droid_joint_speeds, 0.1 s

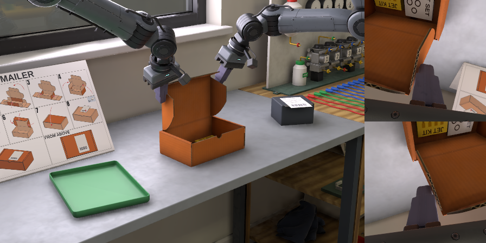R joints -2 25 -29 105 -43 -52 63, 397 -89 186, 33 35 -88, -34 91 23, 0. L joints 46 49 -106 117 -8 -57 121, 340 136 185, 46 -15 -88, -12 97 -23, 0. Torso joints 763. Base. Camera -1128 787 659, 85 -42 -32, -44 -90 -1

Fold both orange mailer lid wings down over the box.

[-0.26, 0.16, -0.08, 0.22, 0.25, 0.03, -0.09, 1.00, -0.06, -0.06, -0.26, 0.10, 0.46, -0.18, -0.23, 0.99, -0.003, 0.000, 0.000, 0.00]
